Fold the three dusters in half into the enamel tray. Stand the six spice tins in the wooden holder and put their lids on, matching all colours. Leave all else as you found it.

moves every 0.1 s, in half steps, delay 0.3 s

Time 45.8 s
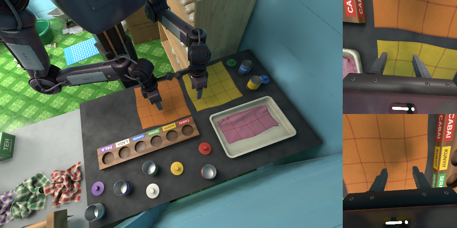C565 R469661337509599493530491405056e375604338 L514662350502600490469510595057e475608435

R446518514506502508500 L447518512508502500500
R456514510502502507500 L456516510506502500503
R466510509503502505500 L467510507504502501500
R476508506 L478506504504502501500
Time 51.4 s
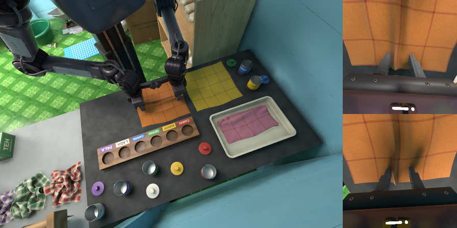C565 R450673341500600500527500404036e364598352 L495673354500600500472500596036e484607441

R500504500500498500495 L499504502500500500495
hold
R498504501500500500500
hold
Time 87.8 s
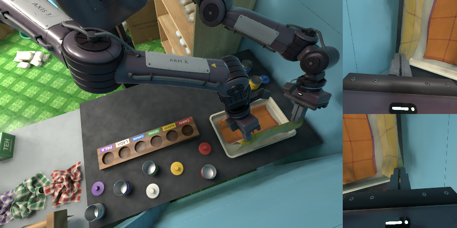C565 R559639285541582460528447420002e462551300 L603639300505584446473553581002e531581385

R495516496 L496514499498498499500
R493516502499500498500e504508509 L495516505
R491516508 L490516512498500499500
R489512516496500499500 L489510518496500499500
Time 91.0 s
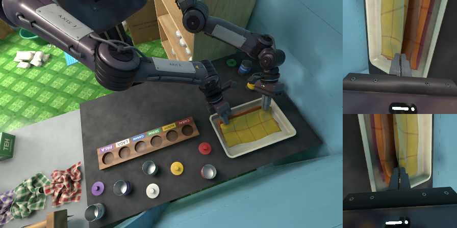C565 R550664310543576452525439425002e462567311 L594664326508578438475562575002e516600401

R495500503 L497498503
R494500507 L496498505
R493498509 L496498507
R494498507498502499500 L498498508
L498498506
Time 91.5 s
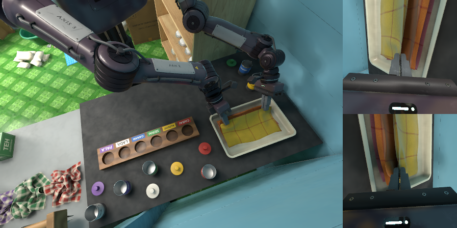C565 R550664311544576452525439425002e462567312 L594664326508578438475561575002e516600402

hold
hold
hold
hold
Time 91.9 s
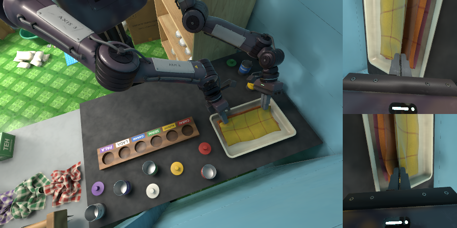C565 R549664312543576451524438425002e462568312 L594664327508578438475562575002e516600402

R496496499500500500514 L498496501500500500514
hold
R496498501 L498498499
hold
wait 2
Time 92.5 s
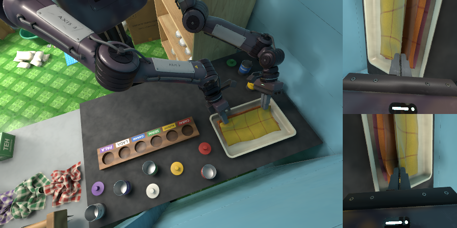C565 R549664312543576451524438425002e462568312 L594664327508578438474561575002e516600402

R498494501 L495494503
R497490503 L495490505
R496484507 L494484507
R493478510 L493476509e491502493
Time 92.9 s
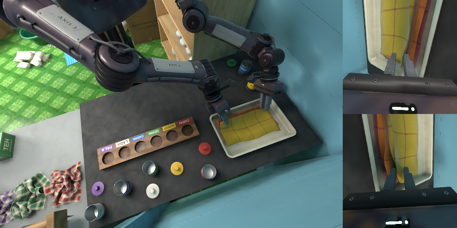C565 R549664312543576451524438425016e462568312 L594664327508578438474561575016e516600402

R492472512500500500509 L492472512500500500509
R492468514 L492468514
R494468513502500501517 L494468513502500501517
R495468509504500501500 L493468509504500501500
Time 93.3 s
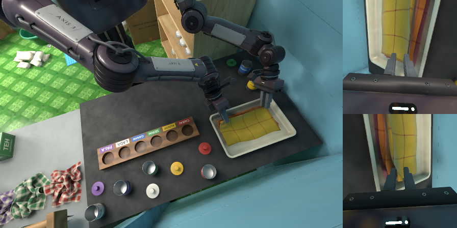C565 R548660314543576451524438425016e462566310 L594660329508578438474561575016e514601402

R496468505506500502527 L495468505506500502526
R496470501508500502500 L496468499508500502500
R497470497509500505514e499482487 L499468498510500503510
R499470496511500505500 L499470496512502503500
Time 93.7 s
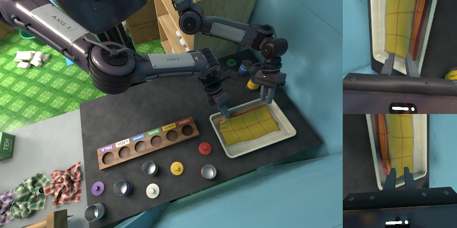C565 R548653316543577453525440424032e461564307 L593654331508580440474560576039e512601401

R501470498512500503510 L499468496511500505510
R499472496512500503500 L499470498511500505500
R497472495512500503508 L499470496512500503508
R497472497510500503500 L499472496512500503500
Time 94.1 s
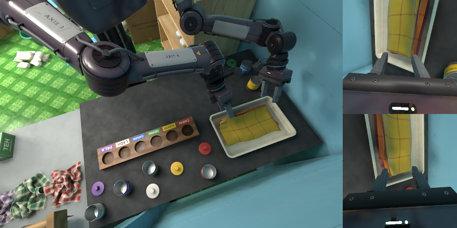C565 R548647316540582459527447420060e460561303 L593647331505584446473553580060e515599397

R499476498508500502504 L497476497508500502504
R499482498506500502500 L497482497506500502500
R498490499504500501500 L498490499
hold
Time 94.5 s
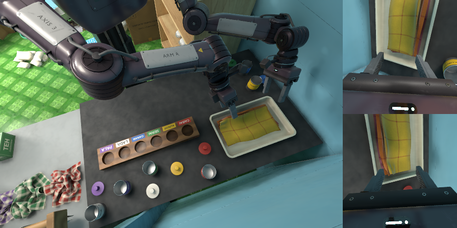C565 R548641315539586466528454416075e459558300 L594641330503588453471545584075e517596393

L496496501
hold
hold
B500500496
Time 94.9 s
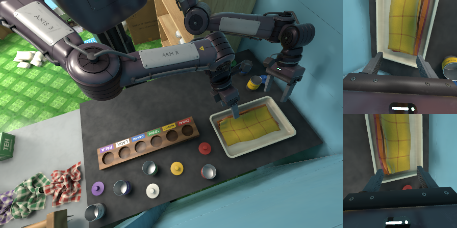C565 R548640314538587468528456415075e459558300 L594640329502589455471544585075e518595393

B500500483
B500500466
B500500451
B500500442
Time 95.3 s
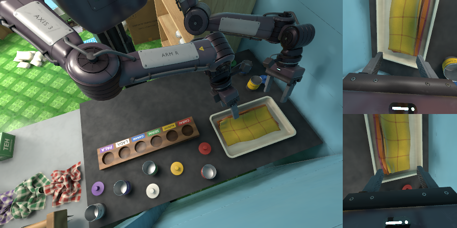C565 R547640312537587467527456414075e457558300 L592640326501589455473544586075e517596391

B500500436
B500500437
B500500443
B500500455
